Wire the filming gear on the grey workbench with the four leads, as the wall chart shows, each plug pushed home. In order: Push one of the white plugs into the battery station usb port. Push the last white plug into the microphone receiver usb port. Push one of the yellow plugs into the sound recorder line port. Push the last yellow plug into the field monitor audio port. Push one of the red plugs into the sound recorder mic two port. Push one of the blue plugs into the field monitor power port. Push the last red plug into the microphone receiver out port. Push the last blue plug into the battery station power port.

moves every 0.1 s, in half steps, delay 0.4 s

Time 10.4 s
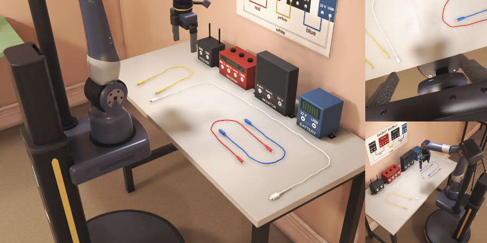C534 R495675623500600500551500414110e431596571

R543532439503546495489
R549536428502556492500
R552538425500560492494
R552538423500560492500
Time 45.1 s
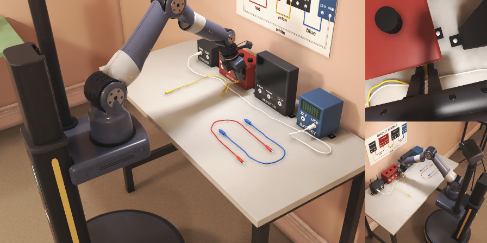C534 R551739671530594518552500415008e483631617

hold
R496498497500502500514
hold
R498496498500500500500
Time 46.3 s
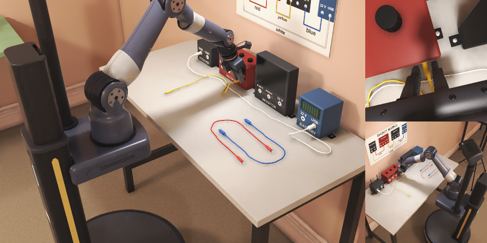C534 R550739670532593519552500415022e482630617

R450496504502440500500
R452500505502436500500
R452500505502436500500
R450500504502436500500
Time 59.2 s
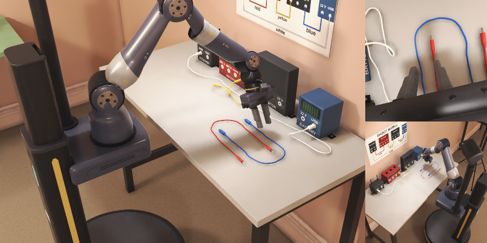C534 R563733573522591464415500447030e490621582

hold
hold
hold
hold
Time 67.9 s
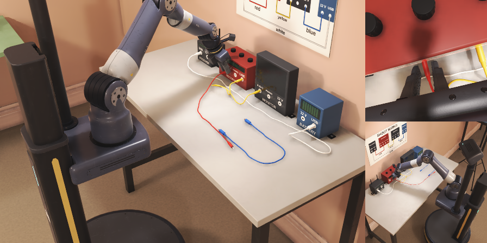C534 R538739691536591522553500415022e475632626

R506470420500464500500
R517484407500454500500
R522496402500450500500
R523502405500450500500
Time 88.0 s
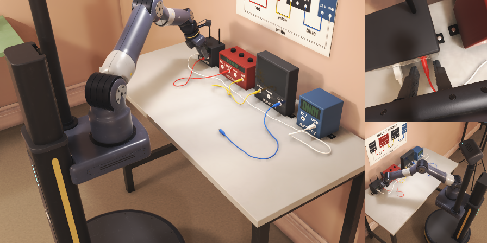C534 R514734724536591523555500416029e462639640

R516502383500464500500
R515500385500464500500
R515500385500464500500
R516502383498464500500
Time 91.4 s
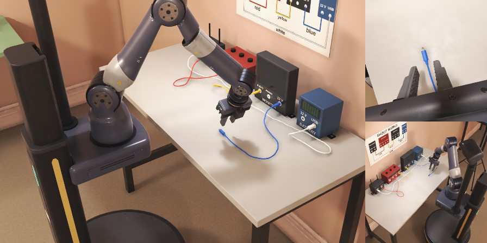C534 R531734585481591538589500545029e486616566

R481552523
R486546520
R491534513
R495522505
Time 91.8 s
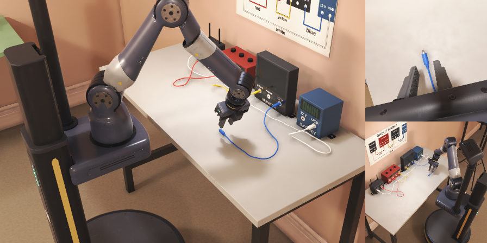C534 R528740588481591538589500545029e489619568

R498510500
hold
hold
R500500500500500500470
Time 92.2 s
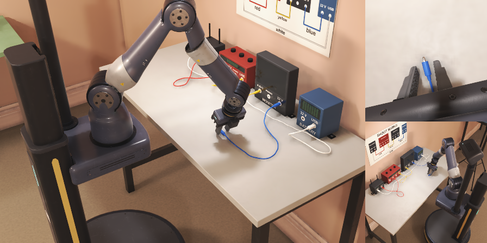C534 R526748591481591538589500545029e493622570

hold
hold
R498498500
hold
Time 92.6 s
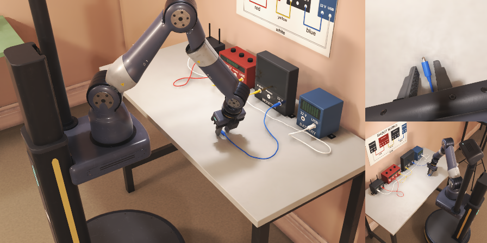C534 R526749591481591538589500545029e494623570

hold
hold
hold
R498476500
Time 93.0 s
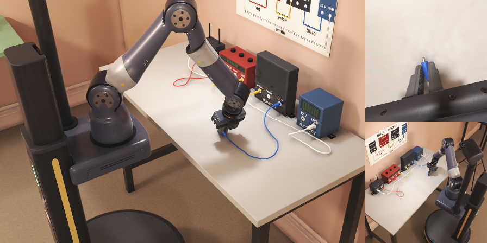C534 R526749591481591538589500545010e494623570

R502450500500502500500
R515428499498510500500
R533422500500522500500
R559446500500540500500
R582478498500556500500
R592496498500562500500
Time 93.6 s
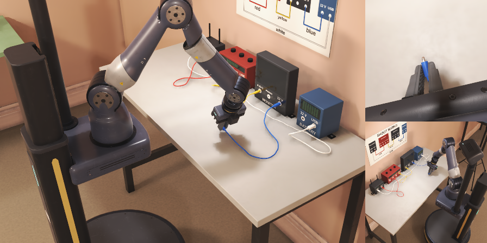C534 R528740591482591538591500542010e488618570

R593498496500564498500
R593500496500564498500
R593500496500564498500
R593500494500564498500
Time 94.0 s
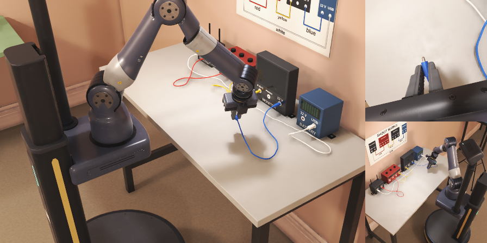C534 R544732591497591541600501506010e487617568

R593498492500566498500
R591498492500564498500
R591500494498562498500
R588510499498556500500
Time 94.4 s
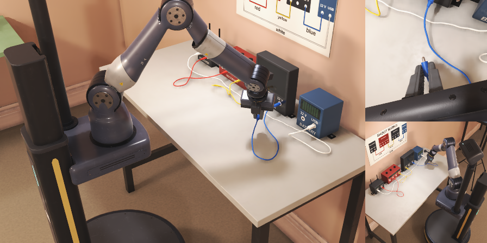C534 R565733590517591538591500458010e492621569

R581522504500546500500
R558530508500528498500
R532530513
R513518509
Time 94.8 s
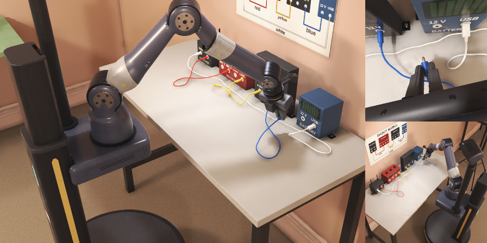C534 R585733588532591526563500422010e499628572

hold
R498498500500500500500
hold
R498500500
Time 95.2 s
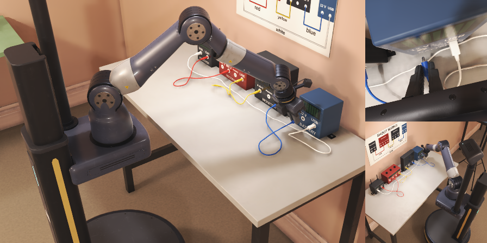C534 R594739590536591522552500415010e504636574

hold
R500498500
R505498503
R511498506500502500500
R513498507
R511498508
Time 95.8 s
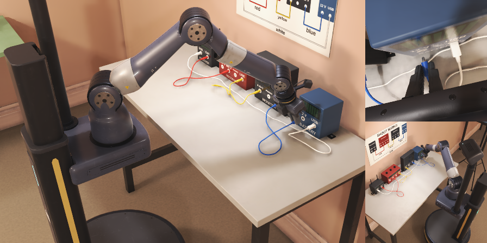C534 R594740590536591522552500415010e504636574

R511498508
R514498509500500498500
R516498509
R518498512
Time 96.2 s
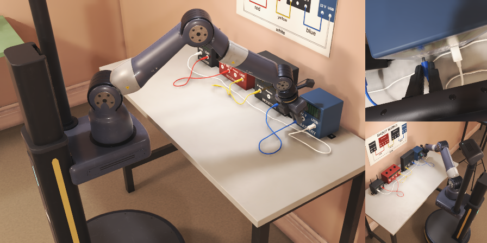C534 R596740591536591522552500414011e506638575

hold
R511500506
R504500501
R498500498
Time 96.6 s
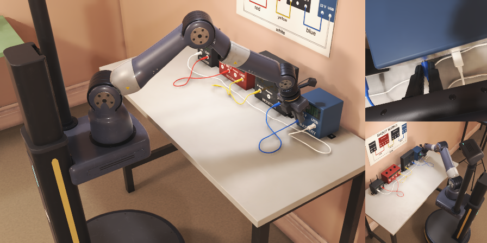C534 R598739593535591521552500414010e507640576

R496500497
hold
hold
R496498499500500500515
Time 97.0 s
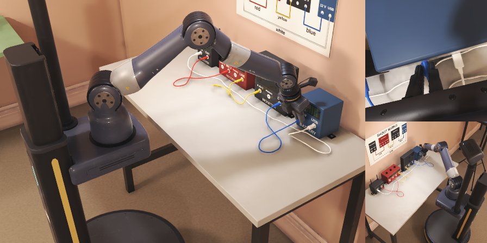C534 R598739593536591521552500414010e506639575

R496498499500500500514
R498498500
hold
hold
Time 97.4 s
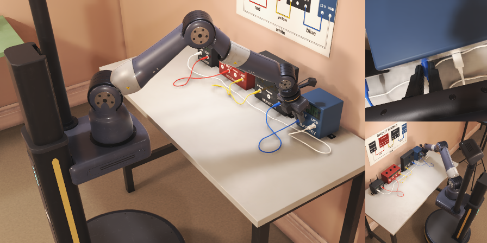C534 R598739593536591522552500414010e506639575

hold
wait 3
R498496498
hold
hold
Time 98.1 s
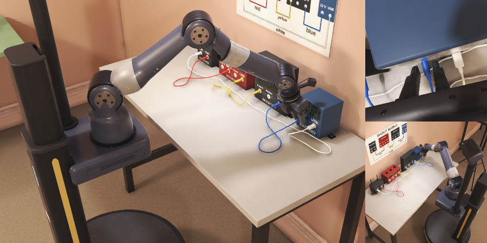C534 R598740592536591522552500414024e506639575

R496496499500500500503
R491478496
R480456488500500500508
R460438476498500502500
R438434463497500505511
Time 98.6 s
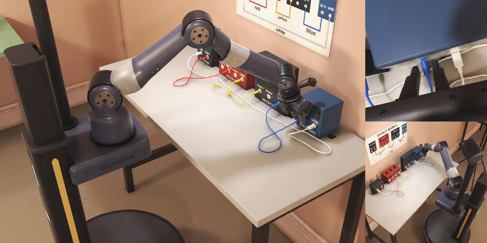C534 R598739592536591522552500414024e506639575

R417440448496500509500
R402450437494500511513
R397456436494500511500
R395458436494500511511
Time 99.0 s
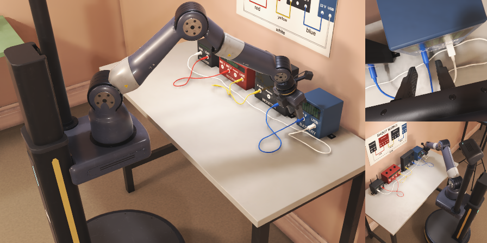C534 R590728588535591521552500414044e498627573

R400460439491500513500
R411464447494500511504
R433472458494500509500
R457482473496500507500
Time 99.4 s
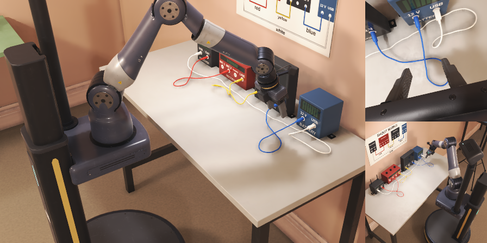C534 R568717574528595517552500414065e482613568

R478492487
R493498494
hold
hold
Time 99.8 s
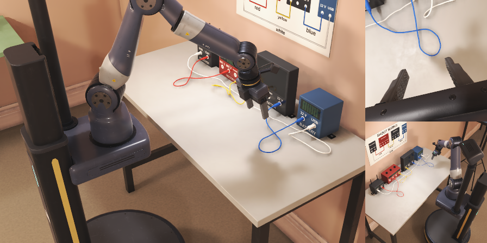C534 R553711565522597513552500414069e471606565

hold
hold
hold
R500500500
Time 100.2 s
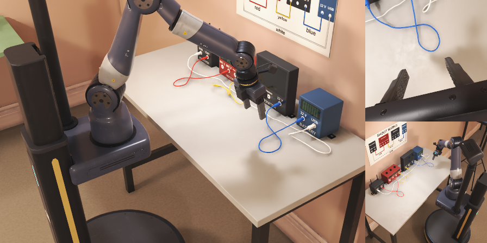C534 R552711565521597513552500414069e470606565

hold
hold
hold
hold
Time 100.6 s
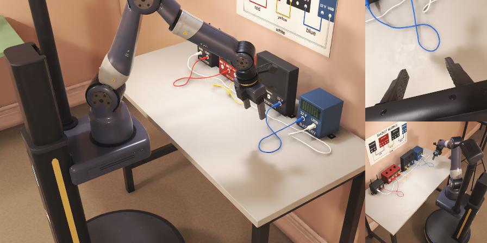C534 R552711565521597513552500414069e470606565

hold
hold
hold
hold
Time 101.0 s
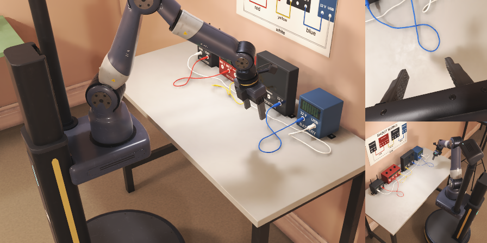C534 R552711565521597513552500414069e470606565

done
